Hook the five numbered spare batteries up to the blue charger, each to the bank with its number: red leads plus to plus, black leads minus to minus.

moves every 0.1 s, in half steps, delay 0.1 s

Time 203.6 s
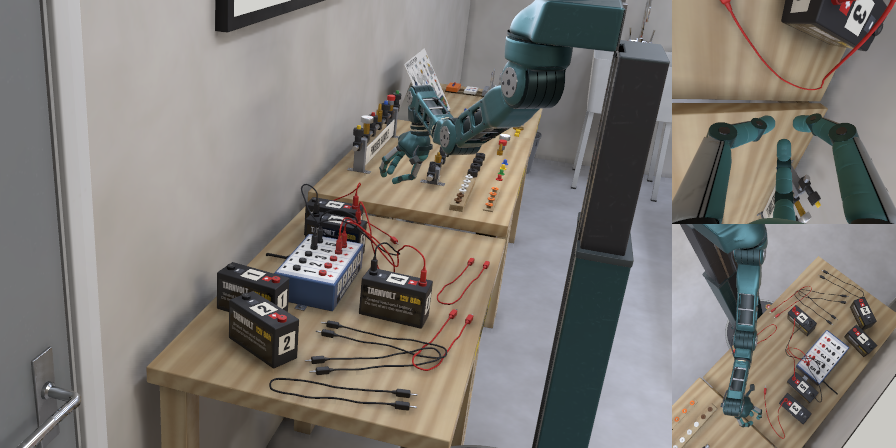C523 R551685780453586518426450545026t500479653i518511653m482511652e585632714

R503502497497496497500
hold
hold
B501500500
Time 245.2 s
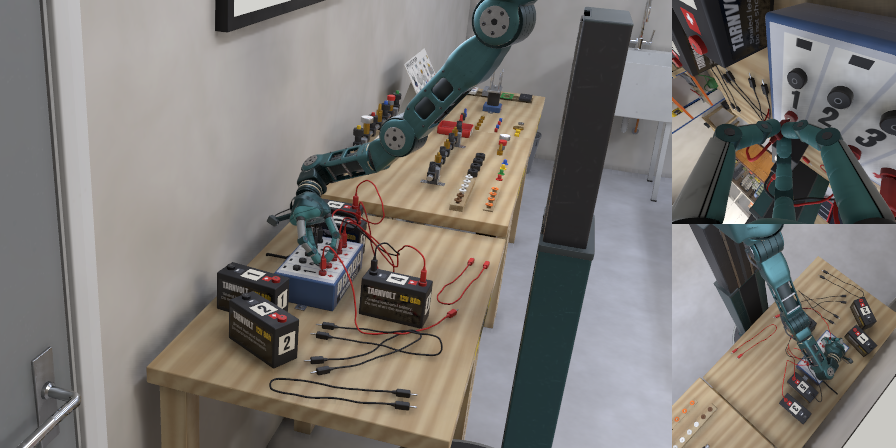C523 R503696660528574439565532569005t500486651i504502650m488507651e545624678

R501508498t499511494i494497496m512487491
Rt499512494i493496496m513487491
R503508497t499512494m513487491
Rt499511494m513487491
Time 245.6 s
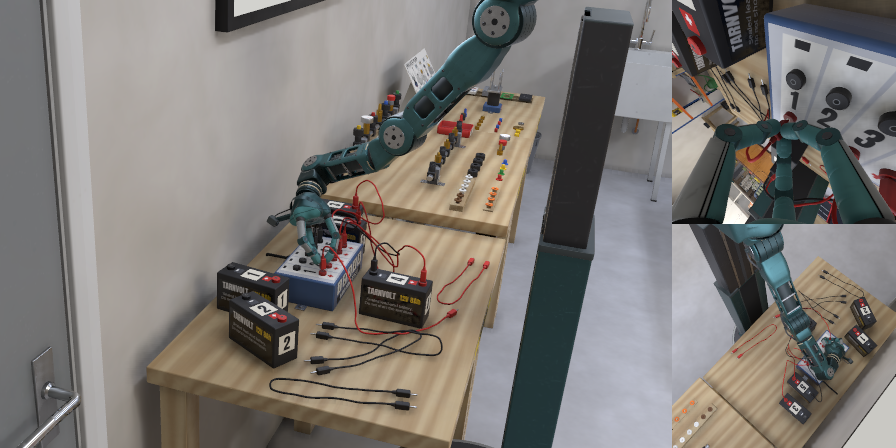C523 R503696660528574439564532569005t500486651i504502649m488507651e545624678

Rt499511494m513486490
R502506495t499512494i495497497m513486491
Rt499512494m513486491
Rt499511494m512486491
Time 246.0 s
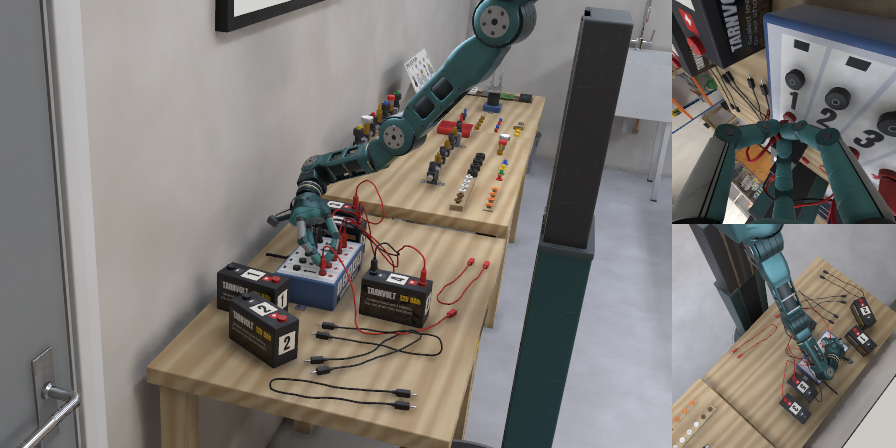C523 R503697660528574439564533569005t500486651i504502649m488507651e545624678

Rt499511494m513486491
R501500498t499506498i497499499m507493496
R502500496t500500501i500500501m501500500
Rt500499500i501500500m499500500
Rt500499500i502501500m499501500
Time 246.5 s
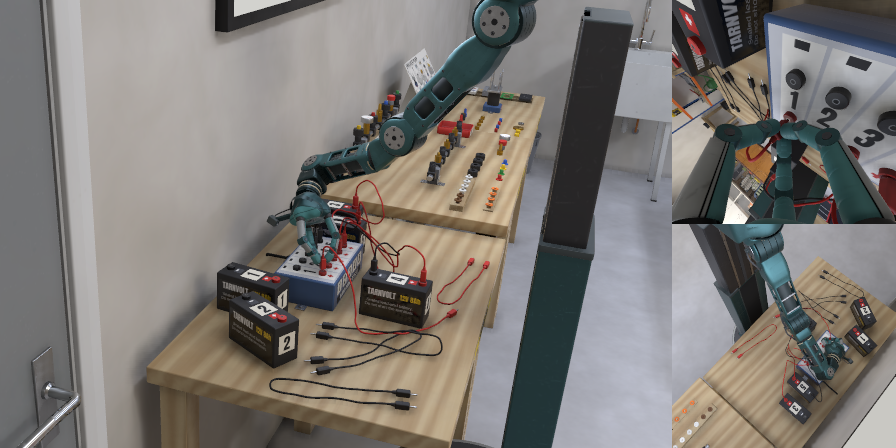C523 R503696660528574439565532569006t500485652i504502650m487508651e545624678

R503500499505500502500t500498499i503502500m499501500
R503494499516498507500m498501499
R502490495525498513500t500498499
R503488493529500515500
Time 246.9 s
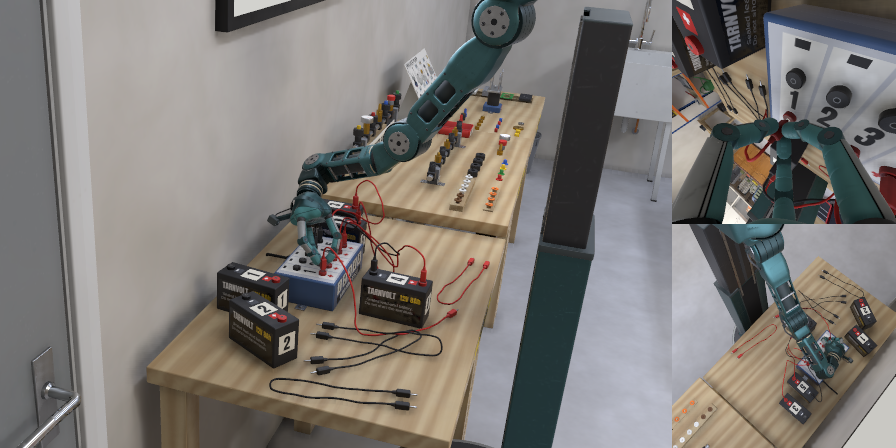C523 R503696660527578443563530571010t500483651i506503649m485508651e549627675

R504486491534500517500t500499501i505503501m500500501
R504484491542498518500i508505502m500500501
R505482489545498522500t500499501i509505502m499500501
R505482489547500523500t500499501m499501501
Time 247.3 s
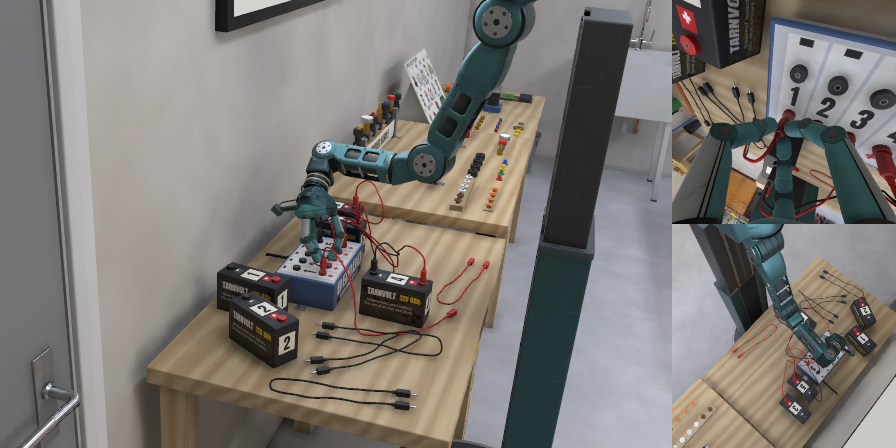C523 R503694659517592465560519578015t500482652i510506650m484509651e563635664

R506482487547500523500i504502501
R504484486541498520500
R502490490525498513500
hold
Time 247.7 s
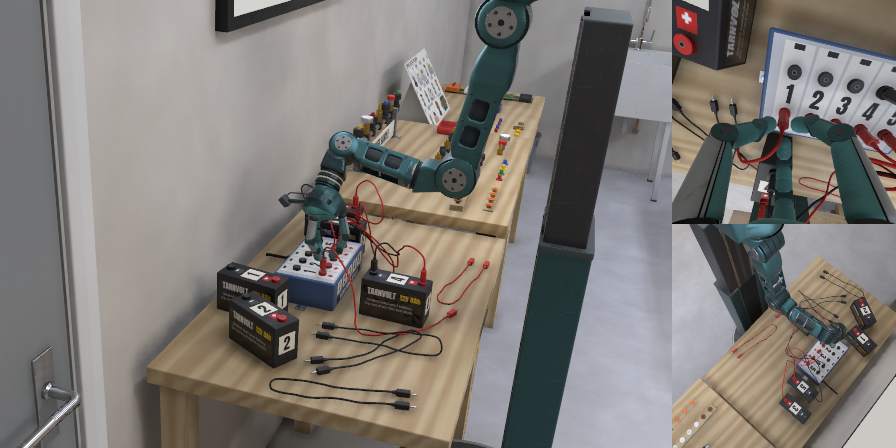C523 R504690657501600499558500582022t500481653i516509652m483510652e577639655

hold
hold
hold
Rt500504500i498499500m503499500
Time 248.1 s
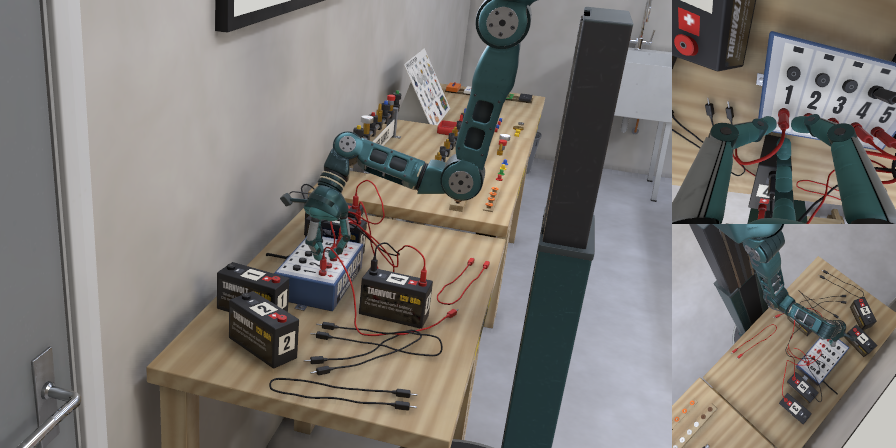C523 R504690657500600500558500582022t500481653i516510652m483510652e578639655

Rt500505500i497498500m504498500
Rt500505500
R500500500t500505500i496498500m504498500
Rt500505500i496498500m504498500
